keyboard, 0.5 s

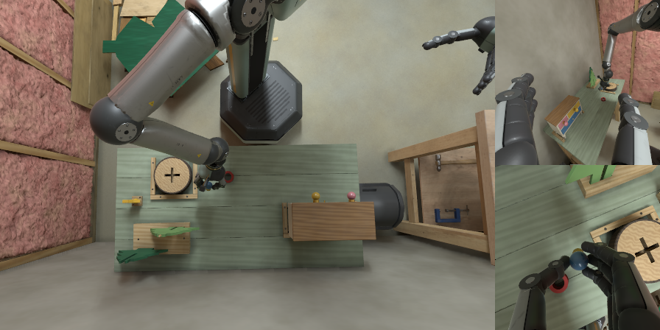R -140 1091 39, -20 88 -44, -95 -6 32, 24, tips 0 -20 145, 23 15 146, 0 22 147, -23 13 146. L 481 632 301, -80 7 -60, -55 32 77, 126, tips 0 76 145, 23 -74 147, 0 -74 147, -23 -74 147. Base. Camera 1190, 0 99 10, 100 0 0

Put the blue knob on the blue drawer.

R> d130 f24 s19 k9 q10 j9 x15
